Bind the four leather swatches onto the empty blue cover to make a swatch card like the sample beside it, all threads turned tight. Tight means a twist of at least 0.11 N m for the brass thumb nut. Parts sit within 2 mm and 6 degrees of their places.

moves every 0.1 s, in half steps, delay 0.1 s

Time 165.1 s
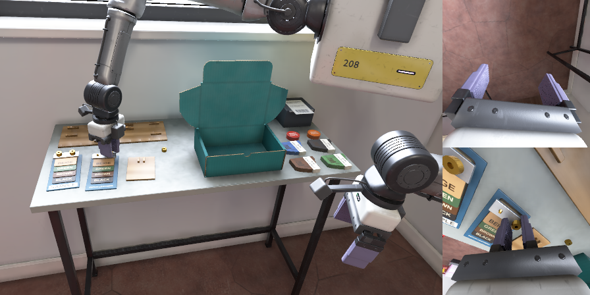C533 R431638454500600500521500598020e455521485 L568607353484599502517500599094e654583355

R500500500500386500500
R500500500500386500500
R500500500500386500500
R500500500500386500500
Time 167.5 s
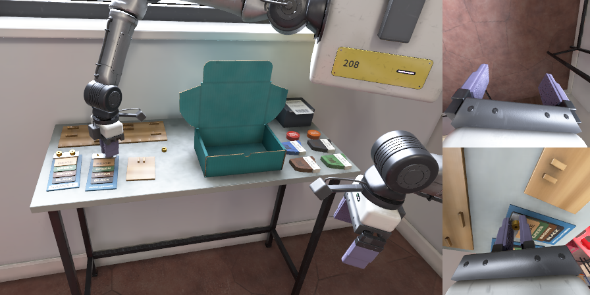C533 R431638454500600500558500418015e456522488 L568607353484599502517500599094e654583355

R500504500500610500500
R500504500500614500500
R500504500500616500500
R500504500500616500500
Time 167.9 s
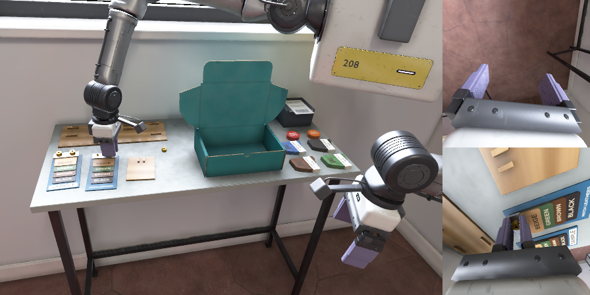C533 R431638454500600500490500400015e456522488 L568607353484599502517500599094e654583355

R500504500500616500500
R500504500500616500500
R500504500500616500500
R500504500500614500500
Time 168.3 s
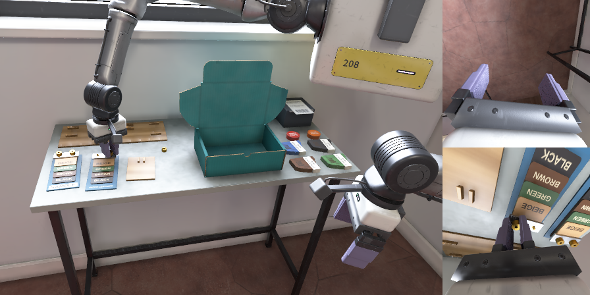C533 R431638454500600500413500451015e456522487 L568607353484599502517500599094e654583355

R500504500500614500500
R500504500500616500500
R500504500500616500500
R500504500500614500500
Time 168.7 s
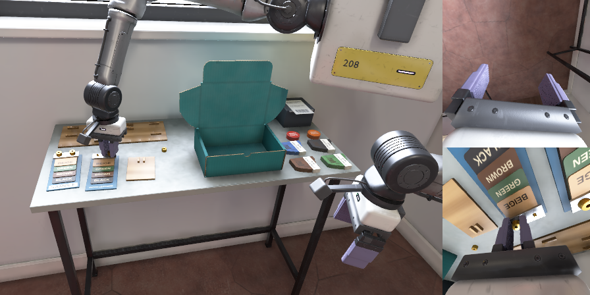C533 R431638454500600500405500532015e456521486 L568607353484599502517500599094e654583355

R500504500500616500500
R500504500500616500500
R500504500500616500500e501504502
R500504500500614500500
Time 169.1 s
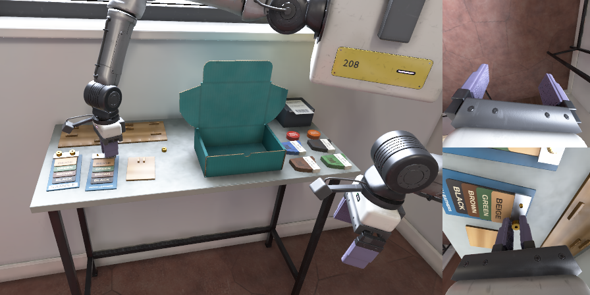C533 R431638454500600500462500592015e456521486 L568607353484599502517500599094e654583355

R500504500500614500500
R500504500500616500500
R500504500500616500500
R500504500500616500500
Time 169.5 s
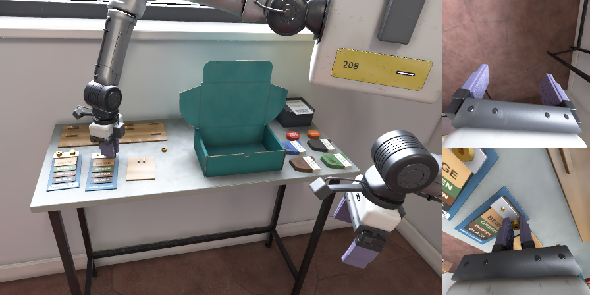C533 R430638454500600500534500594015e456521486 L568607353484599502517500599094e654583355

R500504500500616500500
R500504500500616500500
R500504500500616500500
R501504502500608500500
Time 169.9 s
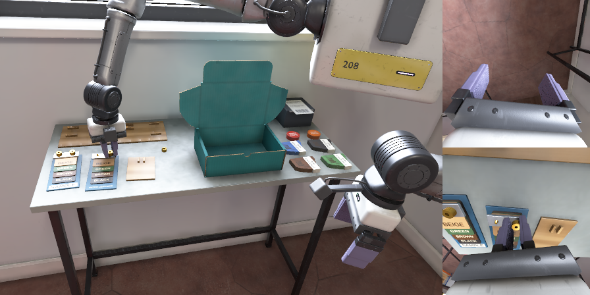C533 R430638454500600500593500537015e455521485 L568607353484599502517500599094e654583355

R501504502500568500500
R500504500500526500510
R500502500500506500505
R501500502500500500500
